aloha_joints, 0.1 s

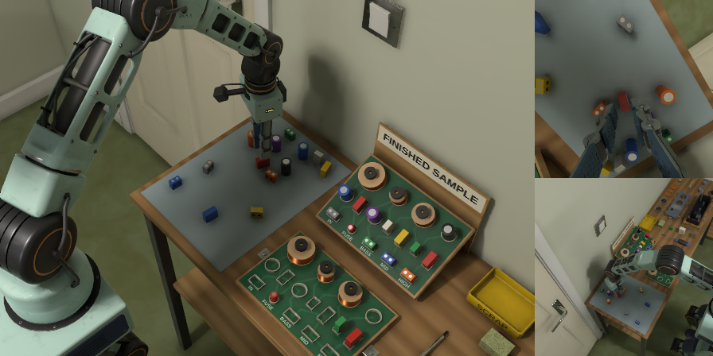R joints -17 51 -7 88 9 42 26, 575 116 69, 0 0 -100, 35 94 0, 24. Torso joints 391. Base. Camera -57 -614 1131, 42 48 -77, 74 -67 -1
[-0.297, 0.882, -0.128, 1.536, 0.153, 0.735, 0.457, 0.17, 0.391, 0.000, 0.000, 0.000]

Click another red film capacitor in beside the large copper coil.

[-0.293, 0.883, -0.125, 1.541, 0.155, 0.724, 0.453, 0.17, 0.391, 0.000, 0.000, 0.000]
